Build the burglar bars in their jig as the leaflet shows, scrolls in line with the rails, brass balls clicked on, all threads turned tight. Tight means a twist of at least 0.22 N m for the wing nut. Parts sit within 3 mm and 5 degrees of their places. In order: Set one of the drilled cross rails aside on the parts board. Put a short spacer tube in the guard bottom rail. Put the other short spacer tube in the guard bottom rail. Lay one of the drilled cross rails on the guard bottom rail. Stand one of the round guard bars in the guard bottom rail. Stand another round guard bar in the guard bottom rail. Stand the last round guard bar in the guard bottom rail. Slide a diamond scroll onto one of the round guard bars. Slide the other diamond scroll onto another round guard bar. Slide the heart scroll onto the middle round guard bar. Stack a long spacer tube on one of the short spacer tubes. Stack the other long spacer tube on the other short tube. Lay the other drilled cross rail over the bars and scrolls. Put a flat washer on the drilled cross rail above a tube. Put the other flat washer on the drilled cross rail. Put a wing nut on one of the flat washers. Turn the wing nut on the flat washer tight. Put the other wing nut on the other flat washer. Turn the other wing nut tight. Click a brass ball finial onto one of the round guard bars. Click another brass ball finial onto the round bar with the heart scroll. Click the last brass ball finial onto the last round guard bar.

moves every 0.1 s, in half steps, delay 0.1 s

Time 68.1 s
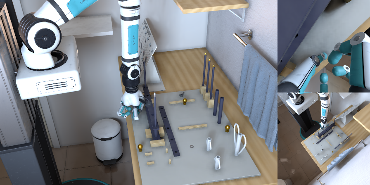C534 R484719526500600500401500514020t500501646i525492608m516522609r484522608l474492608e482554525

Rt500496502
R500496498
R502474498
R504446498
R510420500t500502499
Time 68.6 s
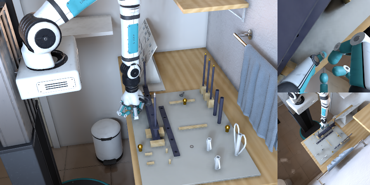C534 R484715526500600500401500514021t500497648i525492608m516522609r484522608l474492608e479548523

R524408503
R546414509
R566432512
R584460516
R594488518
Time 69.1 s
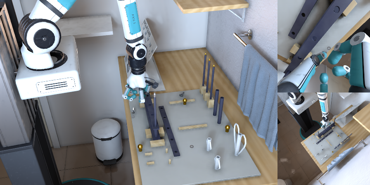C534 R496694529500600500401500514020t500499647i525492608m516522609r484522608l474492608e472534515

R594514516
R592532516
R586546514
R578552512
R560546508
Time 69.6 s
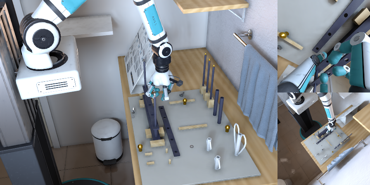C534 R522702534500600500401500514020t500499647i525492608m516522609r484522608l474492608e484549515

R542536505
R520518501
R504504500
hold
R498498498
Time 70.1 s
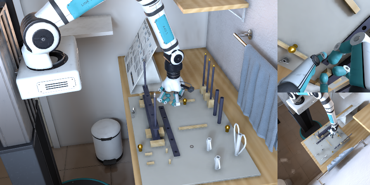C534 R530708535500600500401500514020t500499647i525492608m516522609r484522608l474492608e487555516

Ri500500501r500500501l500500501
Rt500487505i506498513m502503511r498503512l494498513
Rt500458510i531490533m512516530r488516531l469490533
Rt500433506i565479531m528538538r472537538l435479531
Rt500425495i574476513m533546527r466546527l426476513
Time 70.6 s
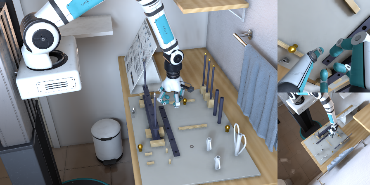C534 R530708535500600500401500514089t500451657i565479644m532544643r468544644l435479644e487555516

Rt500448491i559481493m525535511r475534511l440480491
Rt500472491i533490485r487518500l468489485
Rt500490496m506508498r495508498
Ri505498495m503504499l494498495
Rr498503499
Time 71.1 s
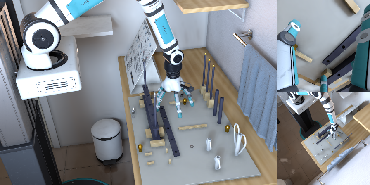C534 R530708535500600500401500514158t500410647i612464630m552572647r448572647l389464630e487555516

Ri501499499
R498496498t500505500m499498500r501498500
R500484498500504500500t500508500m497495500r503495500
R500470498500508500500t500511500m495493500r505493500
R502456498502512500500t500511500i501500499m494492500r506492500
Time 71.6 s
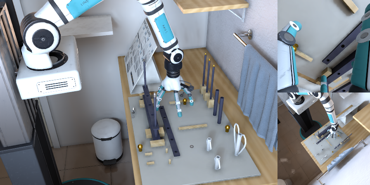C534 R530705535500600500401500517151t500417647i612463630m550568647r450568647l388463629e486552515

R504448498502514500500t500509500m494491500r506491500
R504442498500518500500t500506500m493491500r507491500
R508440500500520500500t500504500m493491500r507491500
R510442500500520500500t500504500m493491500r507491500
R512444498500522500500t500506500m493491500r507491500
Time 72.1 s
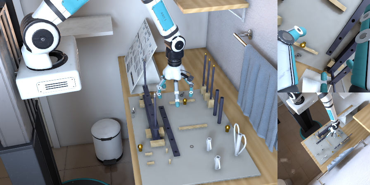C534 R532690535501600501406500534122t500428647i611464631m540555647r460555647l388463629e480542512

R514442500500522502500t500507500m493491500r507491500
R516442500500524502500t500508500m493491500r507491500
R518444500500526500500t500508500m493490500r507490500
R520446499500526500500t500508500m493490500r507490500
R524446501500526500500t500508500m493490500r507490500
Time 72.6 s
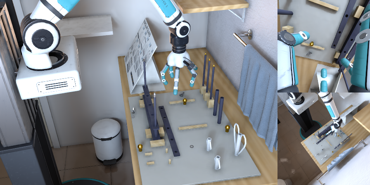C534 R537675536500600500416500555093t500440647i611464631m530542647r470542647l388463629e475535509

R526446501500528500500t500508500m493490500r507490500
R526448501500530500500t500509500m493490500r507490500
R528448501500530500500t500510500m493490500r507490500
R530448501500532500500t500511500m493490500r507490500
R530450503500532500500t500512500m493490500r507490500
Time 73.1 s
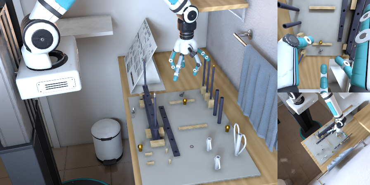C534 R545661537500600500436500577061t500453647i611464631m520528647r480528647l388463629e473531507

R532452503500534500500t500512500m493490500r507490500
R534454503500534500500t500512500m496495500r504495500
R532456503500534500500t500511499m496495499r503495499
R532460503500536500500t500511499m498497499
R532464505500536500500t500509500m499499500r501499500
